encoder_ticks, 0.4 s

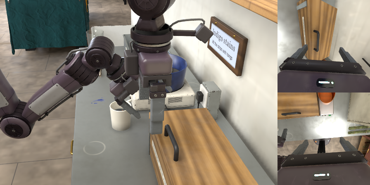R joints 142 15 -126 88 -75 50 153, 503 -97 457, 0 0 -100, 0 -100 0, 110. L joints 14 6 -11 123 -5 -94 108, 562 166 319, 67 0 -74, 74 0 67, 110. Torso joints 902. Camera 408 -570 749, 14 87 -47, 99 -15 1
3665,2217,616,3047,1196,2619,3793,110,2208,2114,1919,3443,1987,979,3280,110,902

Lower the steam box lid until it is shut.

done
